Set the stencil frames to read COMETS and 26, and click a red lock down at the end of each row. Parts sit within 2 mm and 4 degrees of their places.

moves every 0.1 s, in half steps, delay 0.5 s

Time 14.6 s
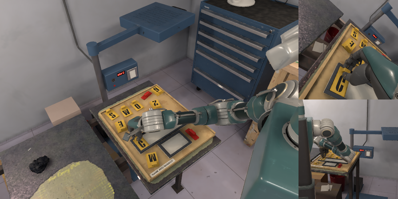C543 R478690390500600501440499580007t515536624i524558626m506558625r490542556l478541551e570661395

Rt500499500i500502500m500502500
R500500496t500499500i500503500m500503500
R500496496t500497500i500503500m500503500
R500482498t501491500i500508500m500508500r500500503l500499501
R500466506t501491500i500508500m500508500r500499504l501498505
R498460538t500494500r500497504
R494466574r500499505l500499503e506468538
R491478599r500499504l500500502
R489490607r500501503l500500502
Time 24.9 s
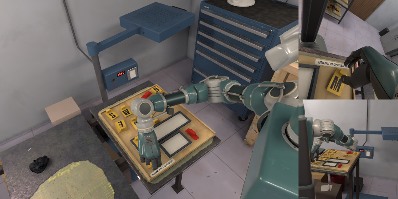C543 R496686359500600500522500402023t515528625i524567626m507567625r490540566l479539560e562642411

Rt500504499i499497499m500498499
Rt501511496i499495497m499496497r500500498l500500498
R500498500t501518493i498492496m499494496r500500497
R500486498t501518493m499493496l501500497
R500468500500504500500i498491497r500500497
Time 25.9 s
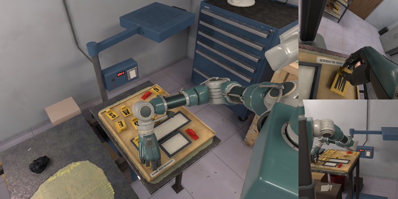C543 R496689359500600500521500402007t515536624i523558625m506558625r490540563l479539557e563643410

R498498550500598498500
R500500550500596496500m500493497l500501498
R500500550500596496500
R498498550500596496500r500501499
R498498550500598496500
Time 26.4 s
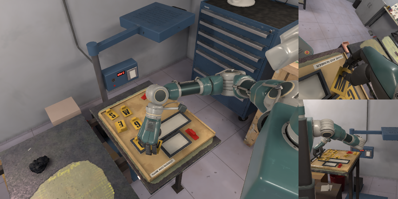C543 R496680370501600498460499408007t515536624i523558625m506558625r490540559l479540554e578638416

R498498550500598494500
R500500550502598494500r500501499l500501499
R501500552502596494500
R500502550502596494500
R500512548502590492500
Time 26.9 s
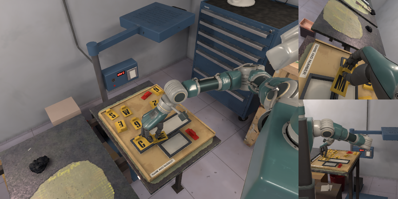C543 R496680384503600496404502473007t515536624i523558625m506558625r490541557l478541551e595633418

R500520542502580492500
R499528526502554494500
R500530510502526496500e484514491
R502520500502510496500
R502506498
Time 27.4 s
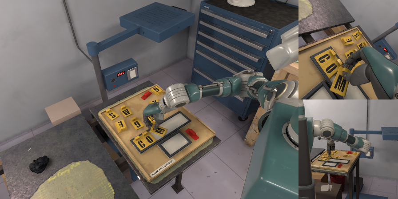C543 R496681399503600493423507564007t515536624i523558625m506558625r490542556l478542550e592642413

hold
hold
R500508494500498500500
R498514492
R500516494
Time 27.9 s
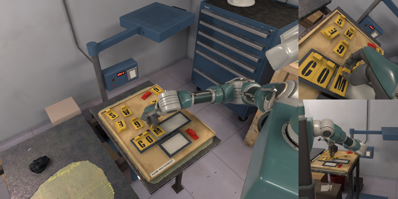C543 R496686403504600493443509581007t515536624i523558625m506558625r490542556l478542550e588646411

R500510496500500502500
R498506500502500502500
R498502500504500502500
R498502496506500506500
R500504492510500507500
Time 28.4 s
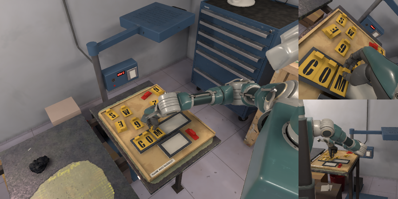C543 R496689403505600493442509581007t515536624i523558625m506558625r490542556l478542550e588647410

R502504492508500506500
R500502492506500504500
hold
hold
hold
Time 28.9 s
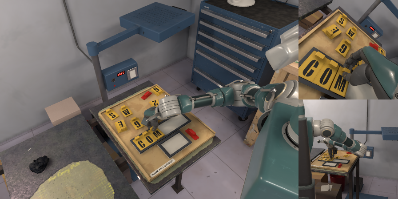C543 R495690403501600496442504581007t515536624i523558625m506558625r490542556l478542550e588648410

R500502498t501508498i499495499m500496499
R500504498t500499500i500499500m500499500
Ri500501500m500501500
Rt500499500i500502500m500502500
R502502496t500498500i500503500m500503500
R502498498t500497500i500504500m500503500
R502484498t501490500i500510500m500508500r500500503l500499503
